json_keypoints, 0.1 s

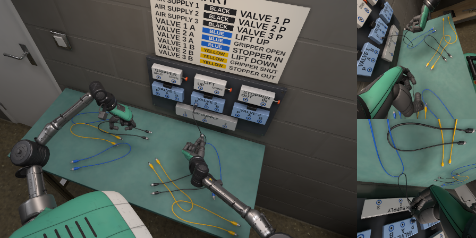R 609 -120 189, 100 -1 -1, 0 59 -81, 0, tips 16 38 124, 26 57 127, 7 44 123, -10 43 56, -22 42 51. L 530 212 221, -24 21 -95, -47 83 30, 12, tips 17 -28 106, 17 -67 108, 7 -43 74, -10 -41 66, -21 -39 60. Base. Camera 52 -222 1104, 56 20 -80, 33 -94 -1
{"right": {"points": [488.8, -118.6, 190.1, 608.8, -125.7, 197.5, 608.8, -113.9, 181.3], "thumb": [15.7, 38.1, 124.5], "index": [26.3, 57.4, 126.7], "middle": [6.7, 44.0, 123.1], "ring": [-9.9, 43.4, 55.6], "little": [-22.2, 41.9, 50.5]}, "left": {"points": [558.6, 186.9, 334.5, 522.9, 225.1, 225.3, 538.0, 198.2, 215.7], "thumb": [17.1, -27.6, 106.2], "index": [17.5, -66.5, 107.5], "middle": [6.6, -43.2, 74.0], "ring": [-9.7, -40.6, 65.8], "little": [-21.4, -38.8, 59.7]}, "base": [0.0, 0.0, 0.000]}

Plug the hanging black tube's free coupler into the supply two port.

{"right": {"points": [503.6, -120.6, 183.1, 623.6, -127.7, 190.5, 623.6, -115.9, 174.3], "thumb": [17.2, 56.3, 117.7], "index": [22.1, 44.5, 122.0], "middle": [5.4, 40.6, 121.2], "ring": [-10.0, 43.6, 55.5], "little": [-21.9, 41.9, 50.4]}, "left": {"points": [558.7, 186.7, 334.4, 523.0, 225.0, 225.2, 538.1, 198.0, 215.6], "thumb": [17.5, -27.0, 106.5], "index": [17.2, -67.2, 107.5], "middle": [6.6, -43.2, 74.1], "ring": [-9.7, -40.8, 65.7], "little": [-21.0, -39.3, 59.3]}}
